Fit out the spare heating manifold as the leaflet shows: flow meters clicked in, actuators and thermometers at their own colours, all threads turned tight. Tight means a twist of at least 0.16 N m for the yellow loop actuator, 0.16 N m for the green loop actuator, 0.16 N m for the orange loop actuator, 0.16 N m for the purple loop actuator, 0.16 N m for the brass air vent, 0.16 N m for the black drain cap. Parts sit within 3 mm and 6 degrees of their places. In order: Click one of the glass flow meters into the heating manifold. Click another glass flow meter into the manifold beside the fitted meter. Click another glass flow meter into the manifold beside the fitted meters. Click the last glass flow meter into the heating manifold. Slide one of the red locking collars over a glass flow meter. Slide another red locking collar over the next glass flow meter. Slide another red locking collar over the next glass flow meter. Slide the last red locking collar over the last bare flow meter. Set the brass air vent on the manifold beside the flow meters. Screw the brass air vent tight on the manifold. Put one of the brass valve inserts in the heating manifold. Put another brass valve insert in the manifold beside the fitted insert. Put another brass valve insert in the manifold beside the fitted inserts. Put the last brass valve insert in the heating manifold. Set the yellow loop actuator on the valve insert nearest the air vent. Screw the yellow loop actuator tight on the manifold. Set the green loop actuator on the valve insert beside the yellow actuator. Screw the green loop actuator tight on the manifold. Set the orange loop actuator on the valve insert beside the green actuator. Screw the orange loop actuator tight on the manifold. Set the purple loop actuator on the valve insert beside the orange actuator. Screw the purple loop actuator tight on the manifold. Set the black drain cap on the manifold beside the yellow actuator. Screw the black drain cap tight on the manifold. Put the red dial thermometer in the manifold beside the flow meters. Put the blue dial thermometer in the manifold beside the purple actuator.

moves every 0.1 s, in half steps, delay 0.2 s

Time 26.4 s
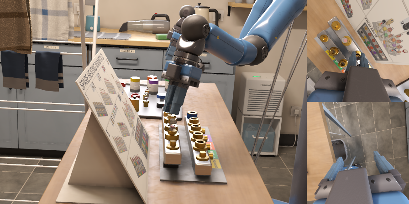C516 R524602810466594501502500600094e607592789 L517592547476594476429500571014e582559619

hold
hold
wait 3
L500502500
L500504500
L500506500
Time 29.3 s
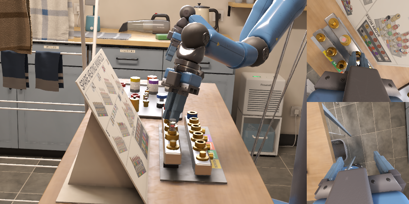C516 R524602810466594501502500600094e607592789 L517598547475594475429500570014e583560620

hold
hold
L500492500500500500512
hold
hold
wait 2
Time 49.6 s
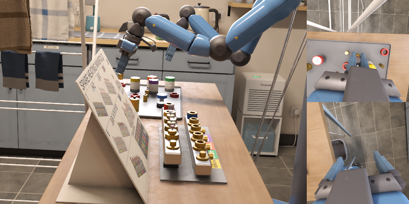C516 R524602810466594501502500600094e607592789 L473597700466594505515500599014e568568684

L535474398500478498500
L537490394498478498500
L537496394498478500500
L539500394500478500500
L537500396500480500500
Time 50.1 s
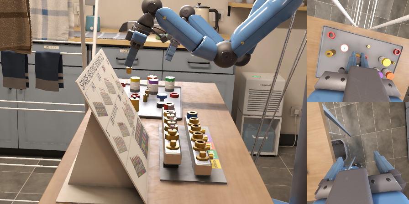C516 R524602810466594501502500600094e607592789 L482587674466594499497500600014e571573674

L537500396500480498500
L537498396500478500500
L539500396498478500500
L539500396498478500500
L537498396500478500500
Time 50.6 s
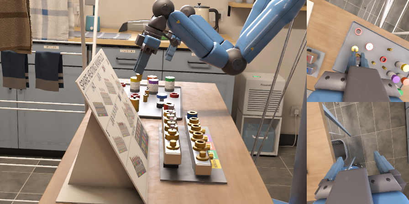C516 R524602810466594501502500600094e607592789 L493587645466594493477499597014e577577662

L537500398500478500500
L539500398498478500500
L539500396498478498500
L539500396500480498500
L537500398500480500500
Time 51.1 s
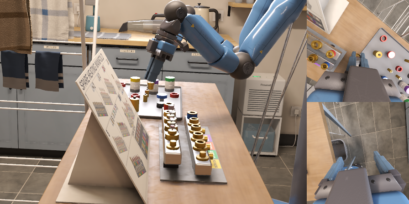C516 R524602810466594501502500600094e607592789 L503587617468594485457500590014e582578652

L537506400500480502500
L536514406498480500500
L529520424498484500500
L520520445500488500500
L512512469500492500500
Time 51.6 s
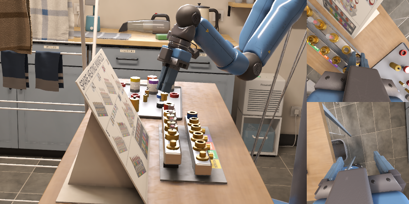C516 R524602810466594501502500600094e607592789 L513589589472594480441500580014e585576640

L505504486
L502502496
hold
hold
hold
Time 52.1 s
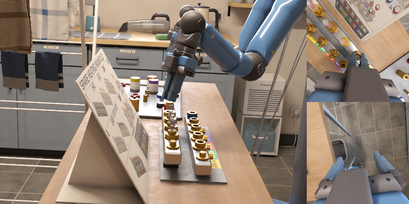C516 R524602810466594501502500600094e607592789 L516593581474594478436500577014e587575637

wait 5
L502500500
L502504500
L502508500
L500508500
L500508500
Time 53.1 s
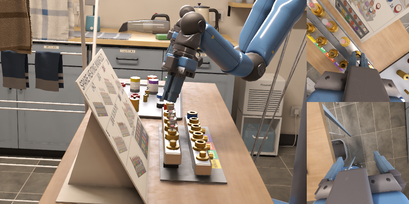C516 R524602810466594501502500600094e607592789 L516593581474594478436500577014e587576637

L500510500
L500510500
hold
hold
hold
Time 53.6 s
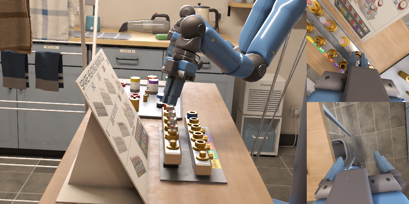C516 R524602810466594501502500600094e607592789 L517596581474594478436500577014e588576638

hold
L500506500
L500514500
L500516500
L500516500
L500522500
L500528500
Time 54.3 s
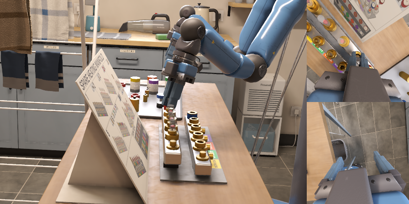C516 R524602810466594501502500600094e607591789 L517597581473594478436500577014e588577638

L500530500
L498526500
L498518500
L498510500
L500500500
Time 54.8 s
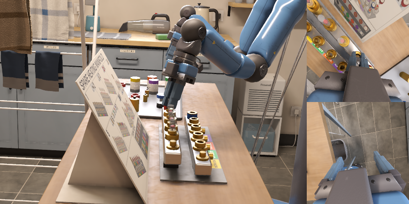C516 R524602810466594500502500600094e607591789 L517598581473593477436500577014e589577639

L500494500
L500492500
hold
hold
L498492500500500498513
hold
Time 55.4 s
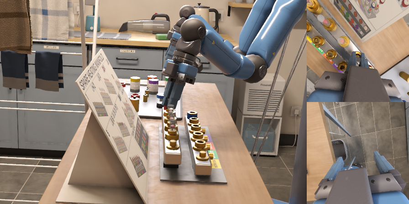C516 R524602810466594501502500600094e607592789 L517598581473594478436500577014e589577639

hold
hold
hold
L502502500500500500500
hold
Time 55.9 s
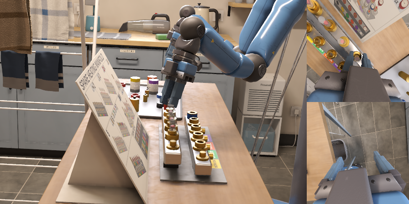C516 R524602810466594501502500600094e607591789 L516597581474594478436500577027e588576638

hold
hold
L500490500
L500478500
L498462504
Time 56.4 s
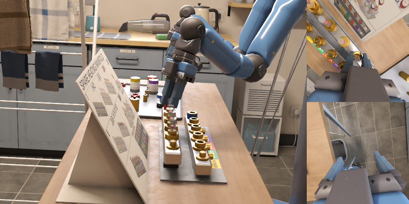C516 R524602810466594501502500600094e607592789 L517597581474594478436500577027e588577638

L493452510500502500500
L483460521500508500500
L470476536498514502522
L452490557498520502500
L441498572498526502500
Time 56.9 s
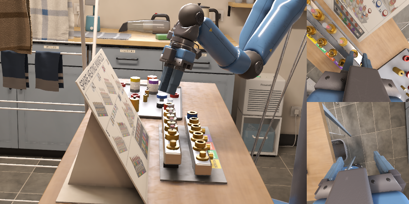C516 R524602810466594501502500600094e607592789 L514587584473594479439500579027e585574637

L435500580498530504500
L432502582500530504500
L432510582500530504500
L433522580500530504500
L435534578500528504500
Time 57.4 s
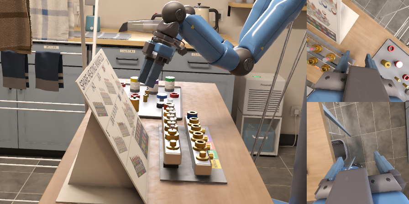C516 R524602810466594501502500600094e607592789 L497587604465593485461500592049e579573644

L439542578500528506500
L439546576500528506500
L439546576500528504500
L441546574500528504500
L443548570500526504500
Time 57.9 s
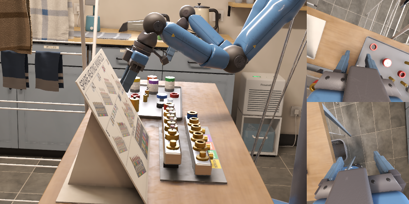C516 R524602810466594501502500600094e607592789 L479598626459591495487500599049e574572653

L452544559500520504500
L465538546500516504500
L480524527500510504500
L491510511
L498502502502502500500
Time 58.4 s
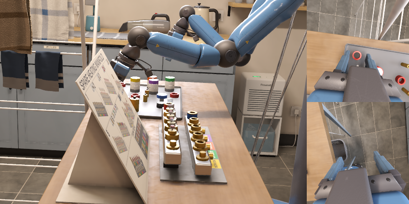C516 R523602810466594501502500600094e607592789 L466609642457590503507500600049e569569658

hold
L502500498500500500500
hold
L500500500
hold
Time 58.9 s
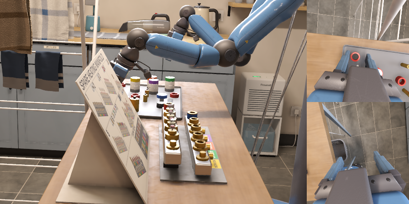C516 R524602810466594501502500600094e607592789 L465610643456590504509500600049e568568658

hold
L502502494
L505508490
L504520494
L502528498
L502532500
L500532500
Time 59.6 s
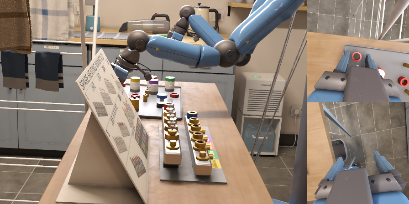C516 R524602810466594501502500600094e607592789 L466612642456590504509500600049e569569658

L500522500
L500510500
hold
hold
L500500500500500500460
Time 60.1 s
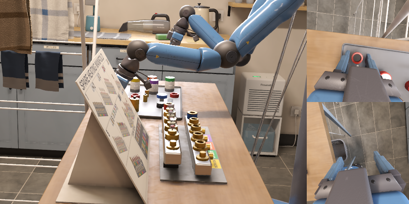C516 R524602810466594501502500600094e607592789 L466619642456590504509500600049e569569658

L500500500500500500460
L500498500500500500460
L502498500500500500460
L502500500500500500466
hold
hold
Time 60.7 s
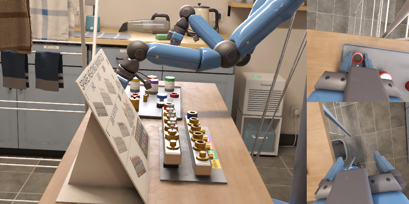C516 R524602810466594501502500600094e607592789 L466619642456590504509500600034e569569658

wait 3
L500492500
L500480496
L505460486500496500500
L514444473500492500500
L523438453500488500500
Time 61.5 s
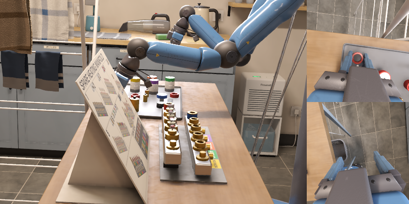C516 R524602810466594501502500600094e607592789 L466616641456590504508500600034e569569658

L530438434500484500500
L535440420500480500500
L540442412500478500500
L540444412500478500500
L540444414500478498500
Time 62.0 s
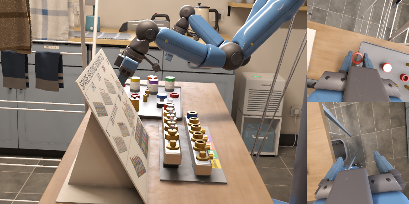C516 R524602810466594501502500600094e607592789 L474600624456590497493500600034e571570653

L540442412500478498500
L540444412500478500500
L540446414500480500500
L540448412500478500500
L542460407500476500500
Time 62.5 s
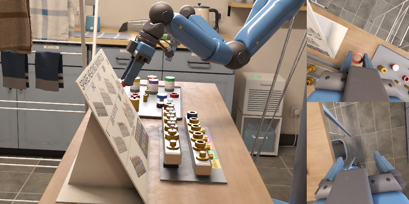C516 R524602810466594501502500600094e607592789 L485584600457590488473500596034e573567643

L545474403500476500500
L547488403500476500500
L547496401498476500500
L547502399498474500500
L547506401500474500500
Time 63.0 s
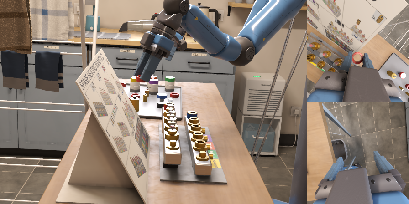C516 R524602810466594501502500600094e607592789 L497577574461590480452499588034e575562631

L547514403500476500500
L547522403498476500500
L546530405498476500500
L544536411500478500500
L535534426500480500500
